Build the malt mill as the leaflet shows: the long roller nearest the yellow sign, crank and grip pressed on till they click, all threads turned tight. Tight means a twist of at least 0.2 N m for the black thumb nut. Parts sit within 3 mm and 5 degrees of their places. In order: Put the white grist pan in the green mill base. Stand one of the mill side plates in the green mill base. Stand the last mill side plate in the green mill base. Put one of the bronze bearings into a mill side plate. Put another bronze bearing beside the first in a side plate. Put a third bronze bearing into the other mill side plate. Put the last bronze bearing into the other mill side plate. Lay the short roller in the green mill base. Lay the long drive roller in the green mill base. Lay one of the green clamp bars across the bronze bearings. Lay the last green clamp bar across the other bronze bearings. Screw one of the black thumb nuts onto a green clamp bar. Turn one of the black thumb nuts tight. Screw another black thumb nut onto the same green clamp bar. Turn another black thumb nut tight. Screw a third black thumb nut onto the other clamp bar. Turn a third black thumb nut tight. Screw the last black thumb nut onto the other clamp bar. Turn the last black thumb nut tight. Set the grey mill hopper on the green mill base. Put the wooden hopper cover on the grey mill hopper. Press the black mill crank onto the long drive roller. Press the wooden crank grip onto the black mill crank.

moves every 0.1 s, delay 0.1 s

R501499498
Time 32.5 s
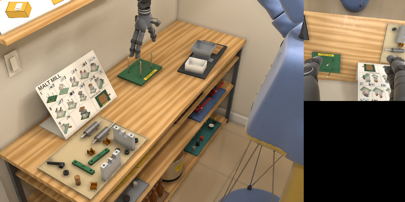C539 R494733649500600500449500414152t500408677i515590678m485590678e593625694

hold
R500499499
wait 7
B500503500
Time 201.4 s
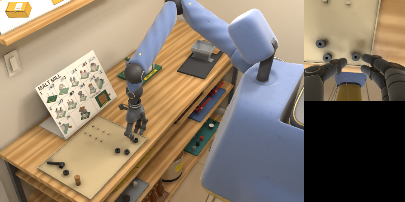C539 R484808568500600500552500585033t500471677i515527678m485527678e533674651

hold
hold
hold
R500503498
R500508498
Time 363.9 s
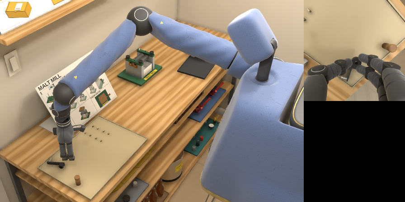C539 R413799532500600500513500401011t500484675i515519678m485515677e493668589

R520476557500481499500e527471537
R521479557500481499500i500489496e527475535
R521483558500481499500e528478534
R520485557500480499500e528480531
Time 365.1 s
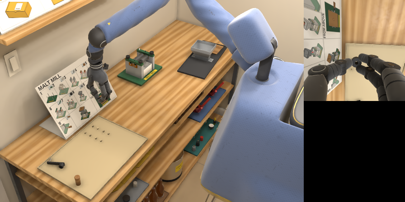C539 R439781609499600499586500448010t500484675i515519678m485515677e533648640

R521495559501480499500e529514530
R520494558501481500500e529512527
R521495559501481500500e528508523
R521494558501480500500e526512522
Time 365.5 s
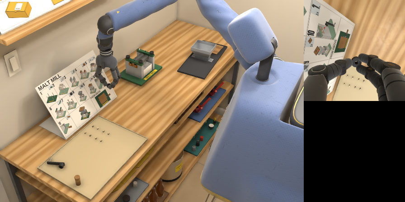C539 R447779636500600499597500476011t500484676i515519678m485516678e548653654

R521495558501480499500
R521497559501480499500
R521496559501480500500e522510516
R522497558501480500500t500510496m500493497e521513516
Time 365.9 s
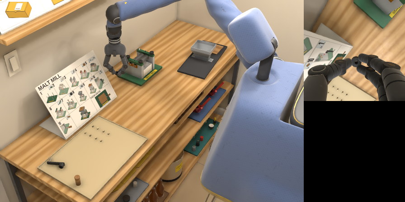C539 R456778662500600499600500506011t500484676i515519678m485517678e559655662

R522498558501480500500e516507510
R520498558501480500500e513507508
R521498558501480500500e511514510
R521499558501480500500
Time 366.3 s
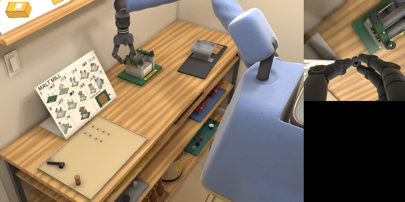C539 R465778688500600499593500536011t500483676i515518678m485516677e569658668

R521500559501480500500
R521499559501480500500e501516506
R522501558501480500500
R521503558501480500500
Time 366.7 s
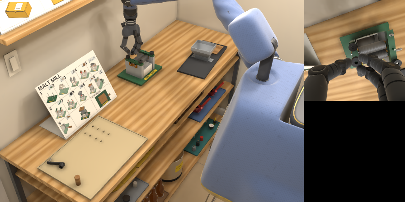C539 R474778715500600499578501562011t500483676i515518678m485516677e572663671

R518503552502482500500
R515503544502484500500
R512503532502488500500
R508504519501493500500
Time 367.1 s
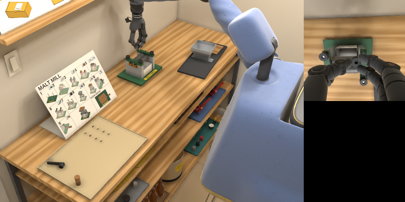C539 R481781737500600499560501580011t500483676i515518678m485516677e569667671

R504503508501497500500
R501500502
R501499499
R501499498501500500500
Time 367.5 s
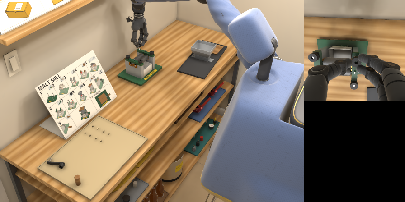C539 R483782741500600500556500583011t500483676i515518678m485516677e568669671

hold
hold
Ri500488495
hold
R500497497
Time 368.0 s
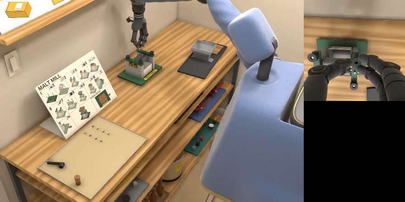C539 R483783741500600500556500583011t500483676i515518678m485516677e568669671

hold
hold
hold
R501499498
R502501498
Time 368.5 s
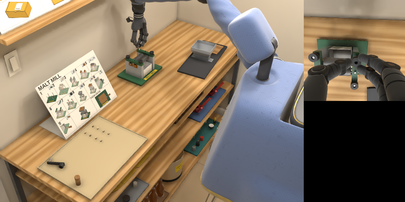C539 R483782741500600500556500583011t500483676i515518678m485516677e568668671

R502503498
R501504498500500501500
R500504498
R501504498e494516503
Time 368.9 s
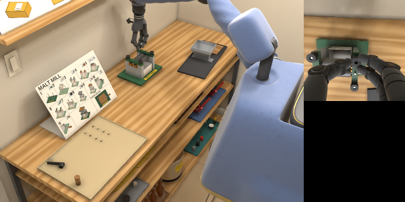C539 R483785741499600500556500583011t500483676i515518677m485516677e569669672

R501504498
R501504499
R501501498
hold
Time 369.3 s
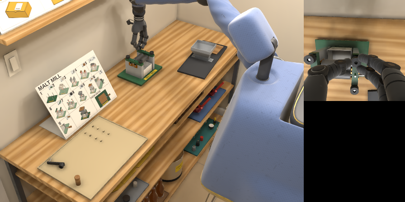C539 R483787741499600500556500583011t500483676i515518677m485516677e569672673

R501498498
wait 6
R501500498
R501502498500504500500
R501502499500522500500t500512496m500495499
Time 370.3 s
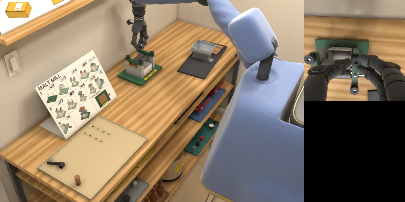C539 R483787741499600500556500583011t500483676i515518677m485516677e569672673

R500502499499543500500
R500502499499553500500
R501502500500554500500
R501502500500553500500
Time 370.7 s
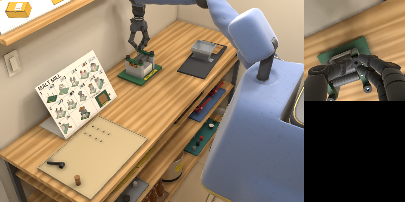C539 R482787741499600500590501543011t500483676i515518677m485516677e569677674

R502502500499553500500
R502502500499553500500
R502502500499552500500
R503502499500552499500
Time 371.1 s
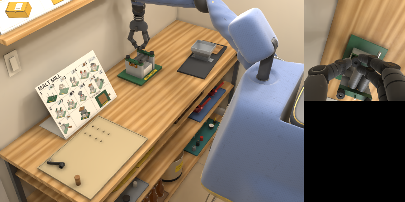C539 R482787742499600500594501466011t500483676i515517677m485516677e570683675

R503502499500552499500
R503502499499551500500
R504502498499550500500e493511499
R504502498500549500500
